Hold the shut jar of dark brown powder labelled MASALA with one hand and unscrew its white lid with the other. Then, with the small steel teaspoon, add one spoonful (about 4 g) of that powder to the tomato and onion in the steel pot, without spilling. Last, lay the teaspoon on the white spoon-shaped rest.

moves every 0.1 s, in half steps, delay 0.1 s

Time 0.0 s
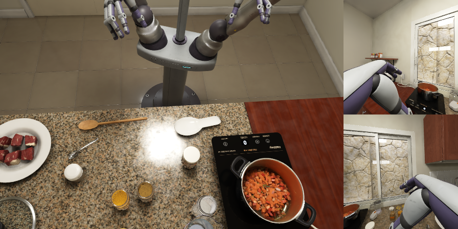C562 R476634391550563440459456420106t516488636i528615637m506616638r482616634 L577646423494560421425550544105t517512636i528385637m505384638r482384634

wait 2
Lr501510502
Lr504541499
Lr506569479
Lr505569459
Lr503543463
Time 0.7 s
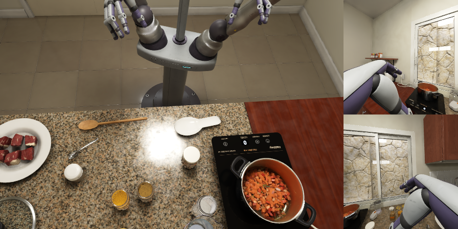C562 R476634391550563440459456420106t516488636i528615637m506616638r482616634 L577646423494560421425550544105t517512636i528385637m506384638r486424633

hold
Lr500505490
Lr500503491
R504506495501498498500t500502500i500499500r500497500 L501502498498504499500t500494501i499506501m500506500
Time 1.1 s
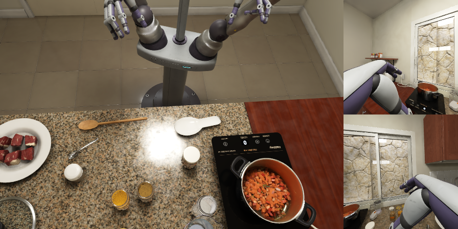C562 R476634392550563440459456420106t516488636i528615637m505616638r482616634 L577646423494560421425550544105t516512636i528385637m506384638r489467595

R508514486504496495500t500509503i500495502m500497501 L499504496494512500500t500489501i499511501m500512500
R516530469509492490500t500502501i500497501m500497500 L500510492485524500500t500488501i499512500m500512500
R525544453513488485500m500497500 L500516487477536499500t500494500i500505500m500499500
R533558441515488479500 L500520481476540497500t500488501i500504500m500505500r500501498
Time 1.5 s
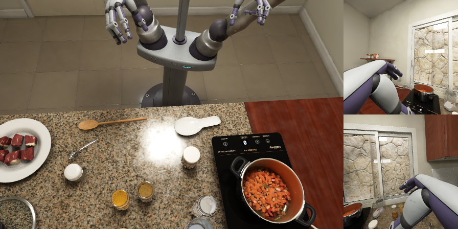C562 R478638388554563444460461417103t516493637i528611638m506614638r483613634 L576647422486556418430553548091t517502637i527395638m505395638r489469588

R536562438513488477500 L496522478476536491500t500498500i500502500m500503500r500501500
R531552447508490480500 L495518482481526486500t500498500i500503500r500500501
R520538462507494485500 L496514486488514486500t500499500i500501500m500502500r500500501
R515530471505496489500 L495510488491508487500t500483500i500507501m500508500r500500497
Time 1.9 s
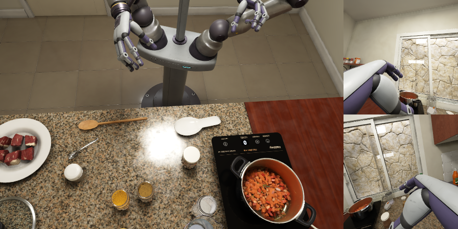C562 R486650376569558456463475410105t517491637i528612638m505612638r483613634 L574651417468543416447566554081t517496637i527399638m506398638r489470588

R517528472503496489500 L495510488493506488500t500501500i500501500m500502500r500499500
R521532467502498486500 L496512486494508486500r500500501
R524546455503500484500 L493516483492508479500r500500502
R536560444502502480500 L492520477492510470500t500504499
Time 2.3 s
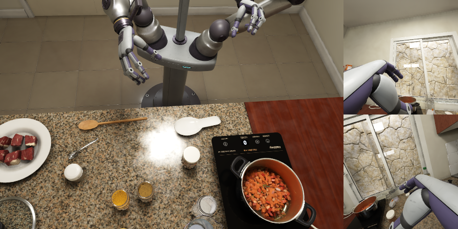C562 R490657370575552460464482409105t517490636i528612638m506612638r483613634 L573654414468542415458574552075t517493638i527402638m505401638r489469588

R540566439502506480500 L489522474495510467500
R537566440502508480500 L491522476497512468500
R537566440501510482500 L489522474500514466500
R538564443499514483500 L491520474502514467500
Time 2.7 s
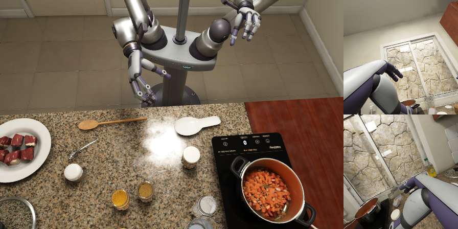C562 R499670357581541458459489409105t517490636i528612638m506612638r483613634 L571658409472545415480584551080t517497637i527401638m505400638r489470589

R541566441500516485500 L489520474503516470500
R540566443500518487500 L491520474505516470500
R541566441500522487500 L492520472507518469500
R542564444499526489500 L491518474509522471500
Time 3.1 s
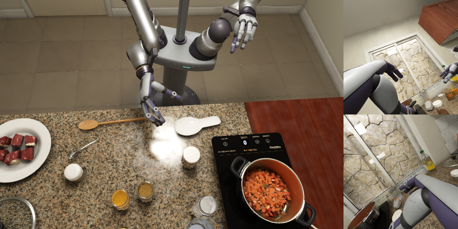C562 R507684344580532449448494415105t517490636i528612638m505612638r483613634 L569663404475554420507584554080t517497637i527400638m506400638r489470589

R542564444500528492500 L491518474511524472500
R539558447500526494500 L491518476510526474500
R534548456500524494500 L490516478509524478500
R529538467499524496500 L493516483510522480500
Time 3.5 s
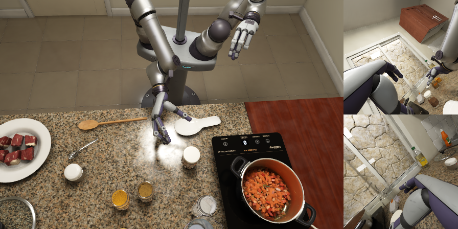C562 R516698331570526434432497427105t516490636i528612638m505612638r483613634 L567668399475565428535575556080t517497637i527400638m506400638r489470589

R525532472501522496500 L493514481510524480500
R517526478501516496500 L491514476511530478500
R511514485501510498500 L490516472513536477500
R506506494 L490518472513540477500
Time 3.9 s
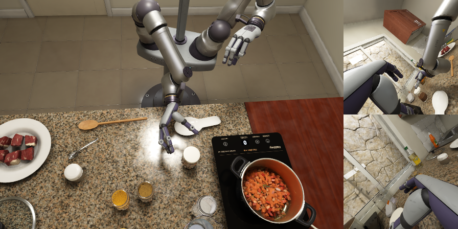C562 R520704325561525425422499437105t516490636i528612638m505612638r483613634 L565671395475574437554565554080t517497637i527400638m505400638r489470589

L489518474513542477500
L488520471515544477500
L490522472516546476500
L490522472516548476500
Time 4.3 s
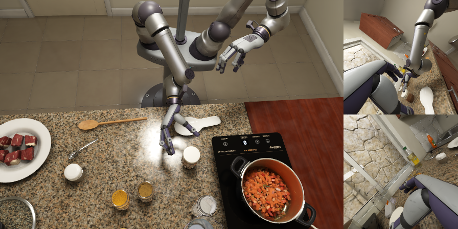C562 R521706323559525423420500440105t516490636i528612638m505612638r483613634 L563676389473586456582545537080t517497637i527400638m505400638r489470589

L490520472515548477500
L488522471515548477500
L485522473515550477500
L485522474515550477500
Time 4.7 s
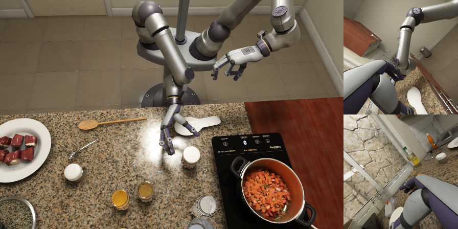C562 R521706324559525423420500439105t516490636i528612638m505612638r483613634 L561681384477594475596525508080t517497637i527400638m506400638r489470589

L489520476513546477500
L488518478511540478500
L489516480510536480500
L491514483512532483500
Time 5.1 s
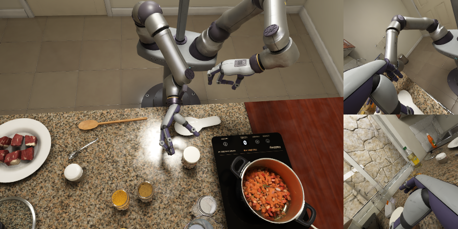C562 R521706323559525423420500439105t516490636i528612638m506612638r483613634 L559685379487599490597511478080t517497637i527400638m505400638r489470589

L490514484508526486500
L493510489505518489500
L497506495504512493500
hold
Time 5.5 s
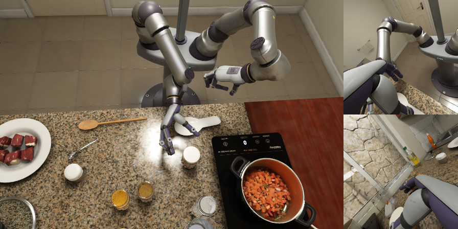C562 R521706323559525423420500439105t516490636i528612638m506612638r483613634 L557688376499600499590501457080t517497637i527400638m506400638r489470589

L498500499
hold
hold
R506510494t500503501i500498500m500498500r500497500
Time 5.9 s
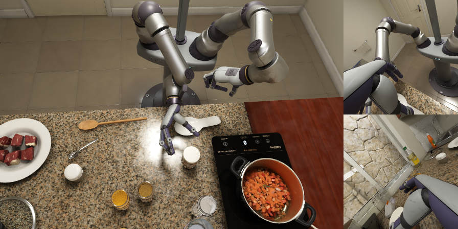C562 R521706323559525423420500439105t516490636i528612638m505612638r483613634 L557688375500600500589500454080t517497637i527400638m505400638r489470589

R510524486t500508502r500495500
R520544477t500503500i500500499r500498500
R529562467t500503500i500497500m500495500r500495500
R534570462t500501499i500496500r500496500
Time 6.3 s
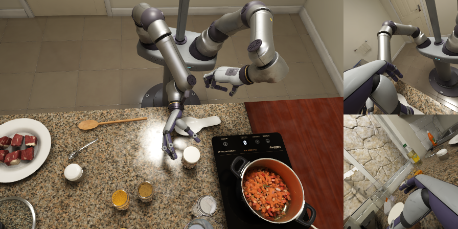C562 R524711321559525423420500439098t517496638i528610638m506611638r483609634 L557688375500600500589500455080t517497637i527400638m505400638r489470589

R533570460t500502499i500495500m500496500r500495500
R530558463t500503500i500496500m500496500
R524540470t500504501m500498500r500498500
R518524474t500515501i499492501m500494500
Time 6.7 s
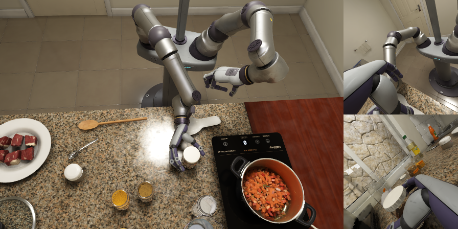C562 R532726311559525423421500439090t517498637i527604638m506605638r483604634 L557688375500600500589500455080t517497637i527400638m506400638r489470589

R513516477t500502500i500499500m500499500r500499500
R507510483t500509501i500494501m500497500
R505506491t500493499i500502499m500501500
hold
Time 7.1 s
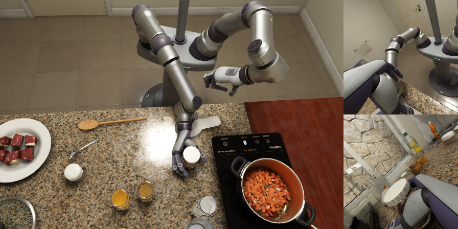C562 R534729307559525423420499439078t517506638i527600639m505602638r484603634 L557688375500600500589500455080t517497637i527400638m505400638r489470589

R501504498501500498500t500492498
Rt500497499
Rt500504500i499495500m500495500r500495500
Rt500506500
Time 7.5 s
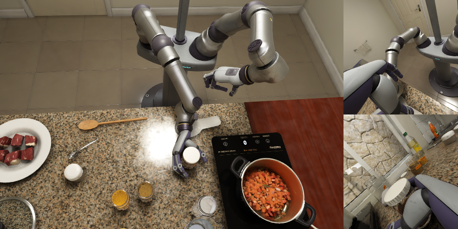C562 R534729307558524422420500440086t517500637i527602638m506602638r484603634 L557688375500600500589500455080t517497637i527400638m505400638r489470589

R502504501t500506500i499494500
Rt500505500i499495500m500495500r500495500
Rt500505500i499495500m500495500r500495500
Rt500505500i499495500m500495500r500495500
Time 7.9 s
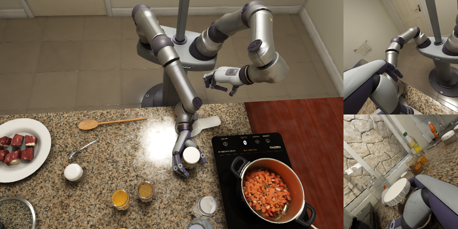C562 R534729307558524422420500440072t517507637i526594638m505596638r484599634 L557688375500600500589500455080t517497637i527400638m506400638r489470589

Rt500505500i500495500m500495500r500495500
Rt500505500i500495500m500495500r500495500
Rt500505500i500495500m500495500r500495500
Rt500504500i500495500m500495500r500495500
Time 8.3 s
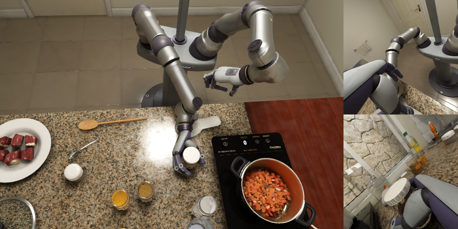C562 R534729307559524423420500440061t517512637i526589638m505591638r484595634 L557688375500600500589500455080t517497637i527400638m506400638r489470589

Rt500499500i500495500m500494500r500495500
Ri500495500m500494500r500495500
Ri500495500m500494500r500495500
Ri500495500m500494500r500495500
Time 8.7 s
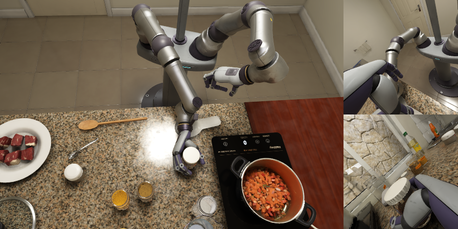C562 R534729307559524423420500440053t517513637i525582638m505583638r485591634 L557688375500600500589500455080t517497637i527400638m506400638r489470589

Ri500495500m500494500r500495500
Ri500495500m500494500r500495500
Ri500495500m500494500r500495500
Ri500495500m500494500r500495500
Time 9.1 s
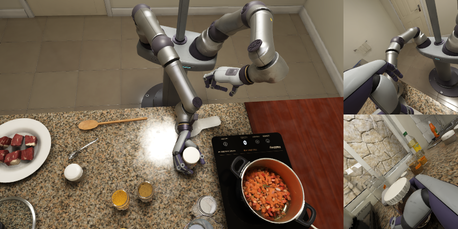C562 R534729307559524423420500440047t517512637i525576638m505575638r485586634 L557688375500600500589500455080t517497637i527400638m506400638r489470589

Ri500495500m500494500r500495500
Ri500495500m500494500r500495500
Ri500495500m500494500r500495500
Ri500501500m500494500r500495500
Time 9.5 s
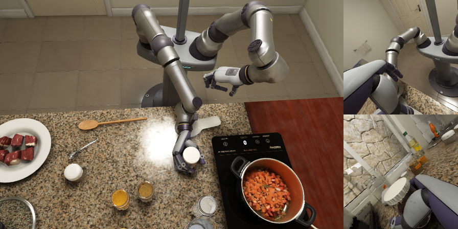C562 R534729307559524423420500440040t517512637i524570638m505568638r485582634 L557688375500600500589500455080t517497637i527400638m506400638r489470589

Rm500494500r500494500
Rm500494500r501494500
Rt500505500i500499500m500499499r501494500
Rt500520498i499491497m500496497r501491500
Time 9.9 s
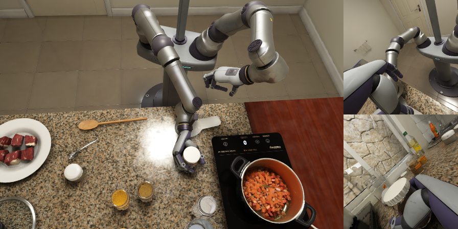C562 R534730307559524423420500440038t517512637i524572638m505562639r486575634 L557688375500600500589500455080t517497637i527400638m506400638r489470589

Rt502534493i499483494m500493495r501488500
Rt503540489i498479492m500487493r501493498
Rt502534491r501491497
Rt501529492m500488494r501489496
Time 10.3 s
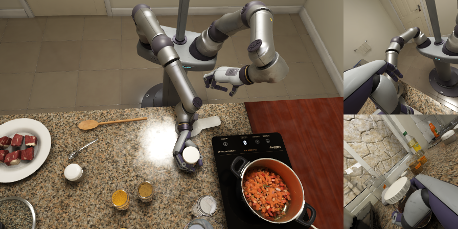C562 R535730307559524423420500440021t518525634i524565636m506560636r487570635 L557688375500600500589500455080t517497637i527400638m505400638r489470589

Rr501491497
Rt500523495i499488496m500491496r500493497
Rt500523496i499489497m500493497
Rt500522496i499490497r500495498
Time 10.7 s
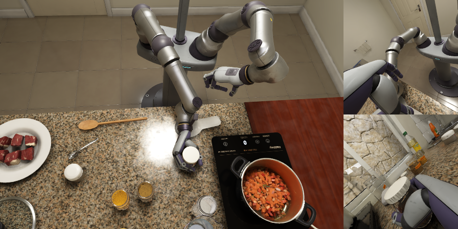C562 R534730307559524423420500440022t518523635i524564635m506559636r487569634 L557688375500600500589500455080t517497637i527400638m505400638r489470589

Rt500520497i499491498m500494498r500496499
R500496500m500494497
R500490500
R497474503
R490454512t501525495i499488496m500493497r500495498
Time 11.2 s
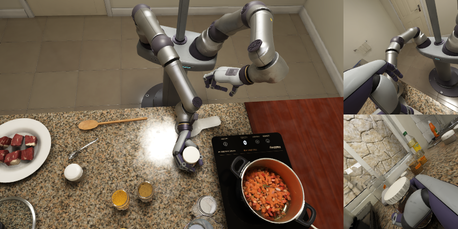C562 R534729307559524423420500440024t517522635i524566636m506559636r487569634 L557688375500600500589500455080t517497637i527400638m506400638r489470589

R481444530500498500500t502529493i499485495m500492496r500494498
R468444549500492500500t502532491i499483493m500491495
R465456567499482502500i499484494
R468478578499468502500t502530492
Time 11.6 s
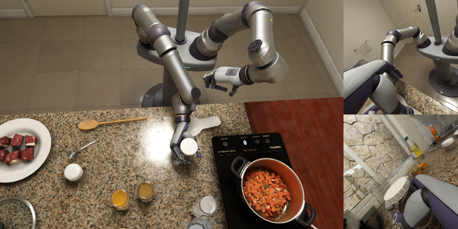C562 R530718313561524424422500437021t517524635i524565636m505559636r487569634 L557688375500600500589500455080t517497637i527400638m505400638r489470589

R472492586500456500500r500493497
R476502587502450501500
R481504590502446501500
R481506590500446500500m500492496r500495498
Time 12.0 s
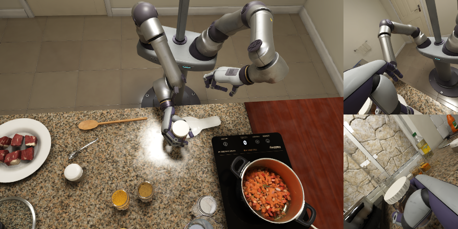C562 R525715332580524445443499418021t517524634i524564635m505559636r487568633 L557688375500600500589500455080t517497637i527400638m506400638r489470589

R481506588500446500500
R481506590500444500500
R484506587500446500500
R488508586502446501500
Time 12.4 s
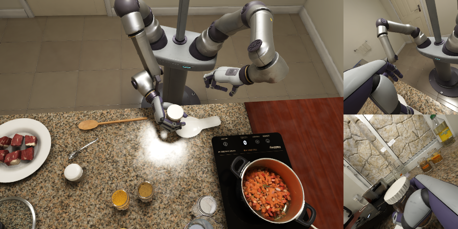C562 R522716353595524480480499402021t517524634i524564635m505559636r487569633 L557688375500600500589500455080t517497637i527400638m506400638r489470589

R508510578502446501500 L494504500500502500500
R535516563500448500500 L482508499500506500500
R564520545500452500500 L461518498500512500500
R584522534500454500500 L435530501500520500500
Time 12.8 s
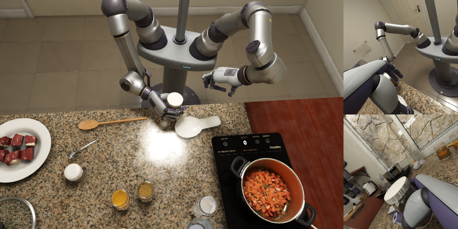C562 R524718371595524517518500402020t517524634i524564635m505559636r487569633 L555689375500600500588500453080t517497637i527400638m505400638r489470589

R580518524500460500500 L418538502500524500500
R558514516500472500500 L411538502500526500500
R530508505500486500500 L427530501500522500500
R513502500 L450522499500514500500
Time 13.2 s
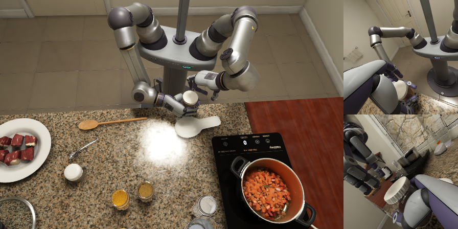C562 R539722379587524544545500411020t517524634i524564635m505559636r487569633 L539696376500600500579500439080t517497637i527400638m506400638r489470589

L475512501499506502500
R500500500
L498500499500502500500
L500500500
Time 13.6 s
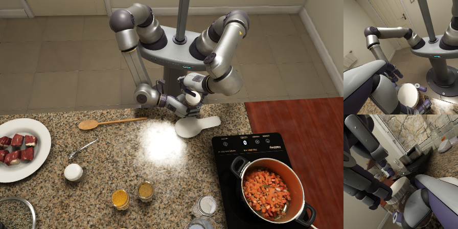C562 R541722379586524546547500412020t517524634i524564635m506559636r487569633 L531699376500600500574500433080t517497637i527400638m506400638r489470589

L500500500500500500500
L502502501t500497500m500501500
R502498501501500496500 L501510498t500493501i500502500m500503500r500500498
R504498501502500492500i499486495m500493497 L501520498t500497500i500503500r500500499
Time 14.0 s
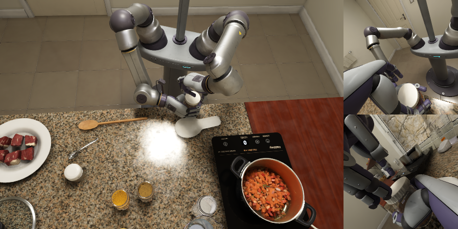C562 R541722379586524545547500412020t517524634i524564635m506559636r487569633 L531700376500600500574500433079t517497637i527400638m505400638r489470589

R504498501502500492500 L501530496t500493500m500503500r500500499
L501530496t500501500i500501500m500501500r500500501
R500500500502500499500 L499522498t500502500
L500512500
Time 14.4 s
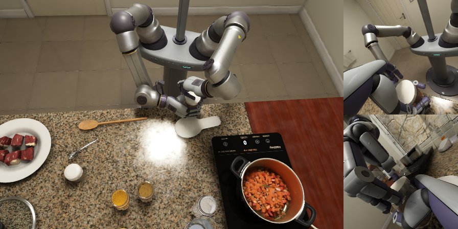C562 R542722379587519546547499412021t517525634i524564635m506559636r487569633 L531705375500600500574500433071t517491637i527403638m505403638r489470587

R500500500500500500500
hold
hold
L500500500t500495500i500504500m500505500
hold
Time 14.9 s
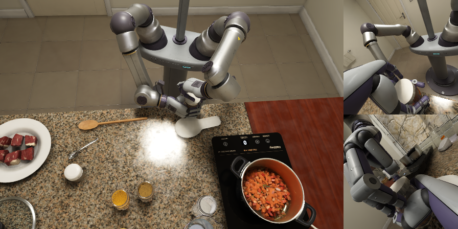C562 R542722379587518546547500412021t517525634i524564635m505559636r487569633 L531707375500600500574500433073t517493637i527403638m505403638r489470588

Lm500505500
Lt500496500i500504500m500505500
Lt500501500i500504500m500505500
Li500504500m500505500
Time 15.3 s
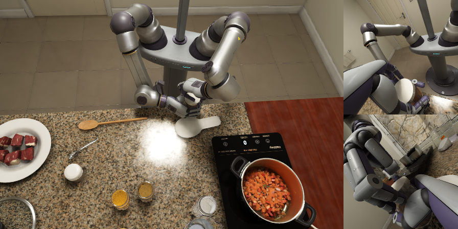C562 R542722379587518546547500412021t517525634i524564635m506559636r487569633 L531707375500600500574500433063t517489637i526408638m505410638r489470588

Li500505500m500505500
Li500505500m500505500
Li500505500m500500499
Lt500492500m500504499r500500499
Lt501476497i499510498m500511496r500501496
Lt502462493i499517497m500519495r500502495
Rt502529493r500494497 Lt503460491i498520496m500520494r500501495
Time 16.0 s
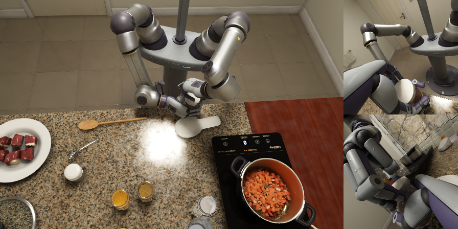C562 R542722379587518546547500412021t517525634i524565635m506559636r487569633 L531707375500600500574500433057t517488637i526413638m505415638r489470587

Lt503459490i498522495m500522493r500501495
Lr500501495
Rr500495498 Lr500501495
Lr500501495
